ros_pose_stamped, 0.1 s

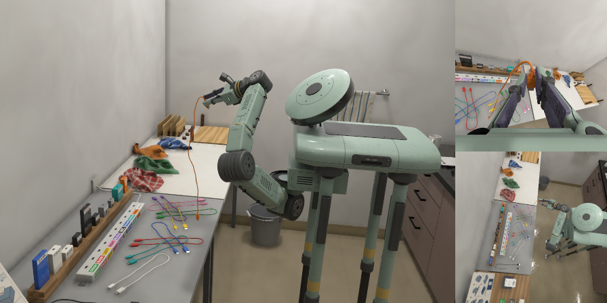R 550 -148 1373, 82 -42 -40, -22 -87 45, 16. Base. Camera 281 1556 1734, 10 -94 -31, -99 -12 4
pose: {position: {x: 0.5499, y: -0.1484, z: 1.3728}, orientation: {x: 0.837, y: 0.018, z: 0.481, w: 0.259}}
gripper: {position: 0.0158}
base: {forward: 0.0000, left: 0.0000, turn_left: 0.000}

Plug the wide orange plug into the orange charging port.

pose: {position: {x: 0.5288, y: -0.1836, z: 1.3562}, orientation: {x: 0.837, y: -0.002, z: 0.475, w: 0.272}}
gripper: {position: 0.0003}
